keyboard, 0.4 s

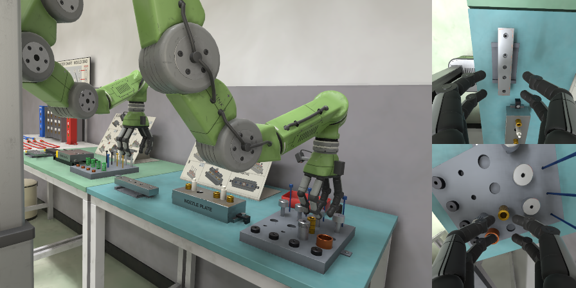R 274 234 685, 0 100 0, 86 0 52, 27, tips 18 -22 147, 18 21 147, -18 21 146, -18 -22 146. L -293 170 1042, 0 100 0, 63 0 78, 60, tips 18 38 147, 18 -38 147, -18 -38 147, -18 38 147. Base. Camera 299, 1 12 99, 100 -6 0

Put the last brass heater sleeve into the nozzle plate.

R> f7 s1 x1
